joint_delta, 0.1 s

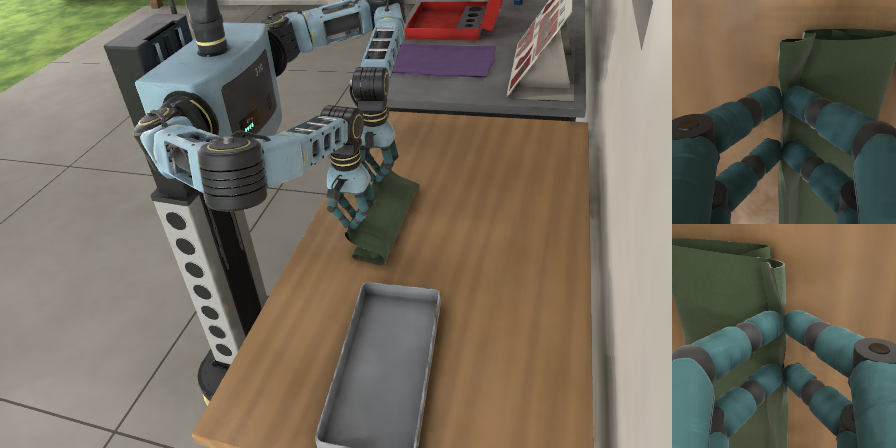R joints 105 36 -109 124 -86 75 86, 357 -87 69, 1 0 -100, -100 0 -1, 0, tips 18 -8 132, 19 7 132, -19 6 132, -19 -8 132. L joints 99 38 -103 124 -89 80 85, 358 88 69, 1 0 -100, 100 0 1, 0, tips 19 7 131, 19 -7 132, -19 -8 133, -19 7 132. Torso joints 676. Base. Camera 730 -938 797, -34 70 -62, 93 35 -11

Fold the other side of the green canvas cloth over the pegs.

R468494467529444470542500t500519490i500474484m500474484r500527484 L475498460529448466536500t500482490i500527484m500527484r500474484 T501 B500500500
